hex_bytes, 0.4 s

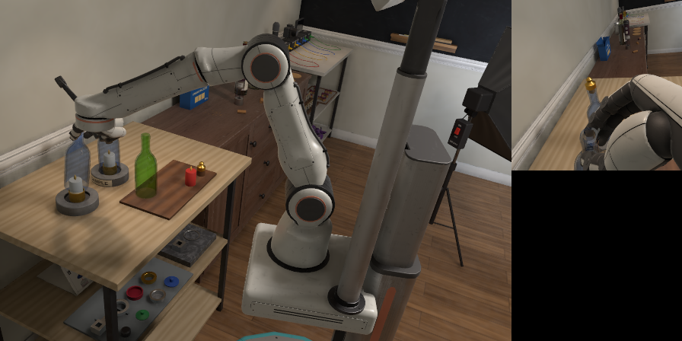R -440 593 1177, -63 70 33, 45 -3 89, 19, tips 22 44 176, 34 86 178, 9 84 178, -14 61 79, -31 60 72. Base. Camera 864, 5 49 87, 99 -11 0

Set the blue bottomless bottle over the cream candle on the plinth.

79C7FF864800800800F83800800800800800800800800800800800800800800800800800800
